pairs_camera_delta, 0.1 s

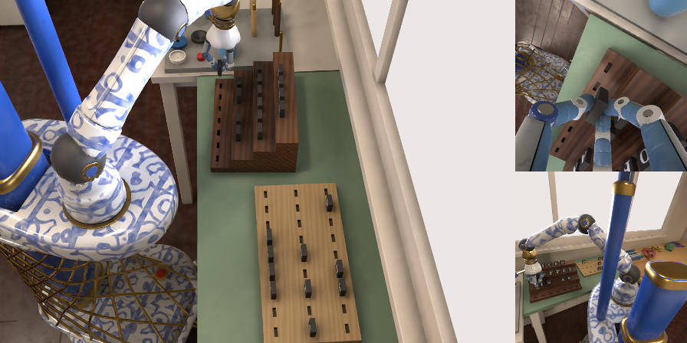R -102 -303 1555, -10 59 80, 100 5 8, 7, tips 0 -17 147, 6 6 144, -6 6 144. Base. Camera 1218, 1 -58 -81

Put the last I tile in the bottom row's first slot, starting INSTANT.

position x=-5 y=+1 z=+35 rotation rx=+0.5 ry=+0.2 rz=-0.1 grip=-7 thumb thumb_x=+0 thumb_y=+13 thumb_z=-7 index index_x=-9 index_y=-8 index_z=-7 middle middle_x=+9 middle_y=-8 middle_z=-7 | base forward=+0 left=+0 turn_left=+0.0
